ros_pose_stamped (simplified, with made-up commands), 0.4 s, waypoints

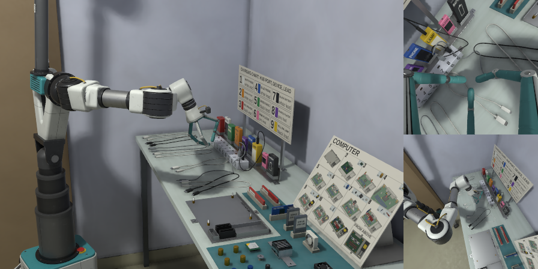R 585 -388 102, 36 -28 -89, -90 13 -41, 23, tips 0 -18 167, 16 9 168, -16 9 168. Base. Camera -619 -1906 796, 57 76 -31, 80 -60 1
pose: {position: {x: 0.5853, y: -0.3885, z: 0.1024}, orientation: {x: -0.617, y: 0.751, z: -0.230, w: 0.050}}
gripper: {position: 0.0234}
thumb: {thumb_x: 0.0000, thumb_y: -0.0177, thumb_z: 0.1673}
index: {index_x: 0.0159, index_y: 0.0090, index_z: 0.1675}
middle: {middle_x: -0.0158, middle_y: 0.0093, middle_z: 0.1677}
base: {forward: 0.0000, left: 0.0000, turn_left: 0.000}

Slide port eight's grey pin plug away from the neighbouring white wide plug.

pose: {position: {x: 0.4278, y: -0.3965, z: 0.0251}, orientation: {x: -0.716, y: 0.698, z: 0.000, w: 0.000}}
gripper: {position: 0.0235}
index: {index_x: 0.0158, index_y: 0.0089, index_z: 0.1676}
middle: {middle_x: -0.0156, middle_y: 0.0092, middle_z: 0.1676}
base: {forward: 0.0000, left: 0.0001, turn_left: 0.000}
